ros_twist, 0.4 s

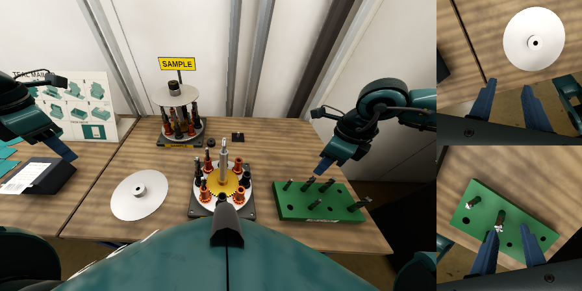R 366 -282 145, 0 0 -100, 72 -69 0, 30. L 319 371 230, 0 -1 -100, -50 -87 0, 36. Base. Camera 110 3 487, 69 3 -72, 4 -100 0

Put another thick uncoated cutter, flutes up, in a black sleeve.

right_twist: {linear: {x: -0.040, y: -0.114, z: -0.025}, angular: {x: 0.00, y: -0.02, z: -0.03}}
right_gripper: {position: 0.030}
left_twist: {linear: {x: 0.000, y: 0.000, z: 0.000}, angular: {x: 0.00, y: 0.00, z: 0.00}}
left_gripper: {position: 0.036}
cmd_vel: {linear: {x: 0.000, y: 0.000}, angular: {z: 0.000}}
